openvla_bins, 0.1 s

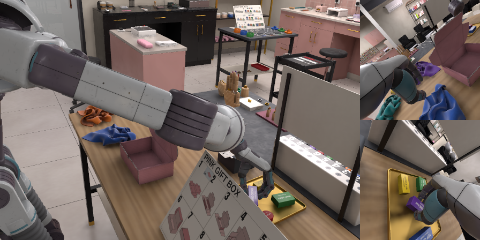R 264 257 1203, -8 98 17, 99 10 -13, 27, tips 22 32 153, 30 80 154, 6 80 154. L -290 -74 1526, 17 87 47, -97 23 -7, 31, tips 21 -32 153, 30 -83 154, 6 -83 154. Base. Camera 794, 3 -90 -44

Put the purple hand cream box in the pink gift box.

129 116 122 128 128 128 26 128 128 128 128 128 128 128 128 128 128 128 128 128 128 128 66 128 128 128 128 128 128 128 128 128 128 128 128
